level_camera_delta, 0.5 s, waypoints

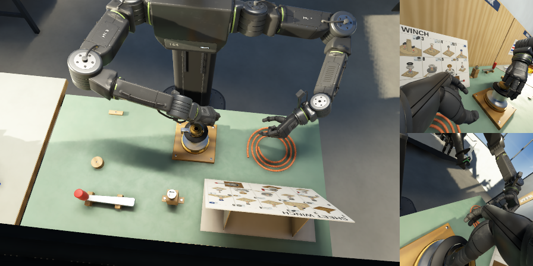R 54 901 457, 0 100 1, 95 0 31, 70, tips 17 -8 103, 20 75 105, 5 75 105, -8 34 55, -18 32 51. L 265 869 421, -77 57 28, 34 1 94, 25, tips 13 -13 105, 13 -65 106, 6 -37 62, -8 -34 55, -18 -33 50. Camera 1819, 4 91 41, 100 -4 0

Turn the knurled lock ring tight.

R514500477500461500486t498514501i500501500m500500500r500500499l500500500 L502501500500500500501t500501500i500500500m500500500r500500500l500500500
